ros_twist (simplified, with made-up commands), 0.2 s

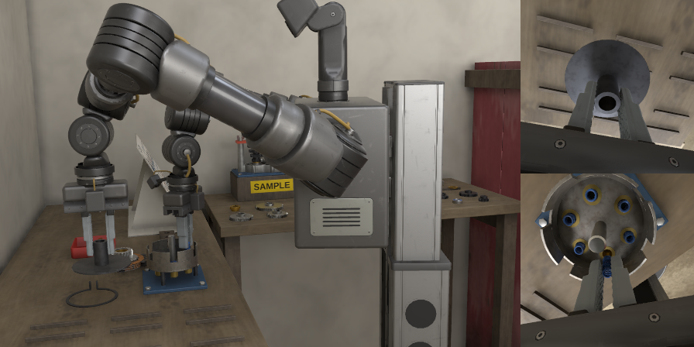R 383 -22 916, 0 0 -100, -25 -97 0, 11. L 486 241 982, 0 0 -100, -96 -27 0, 25. Base. Camera 113 1276 1293, 7 -98 -17, -100 -7 -3

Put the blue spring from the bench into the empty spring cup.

right_twist: {linear: {x: 0.002, y: 0.000, z: -0.062}, angular: {x: 0.00, y: 0.00, z: 0.00}}
right_gripper: {position: 0.000}
left_twist: {linear: {x: 0.000, y: 0.000, z: 0.000}, angular: {x: 0.00, y: 0.00, z: 0.00}}
left_gripper: {position: 0.000}
cmd_vel: {linear: {x: 0.000, y: 0.000}, angular: {z: 0.00}}
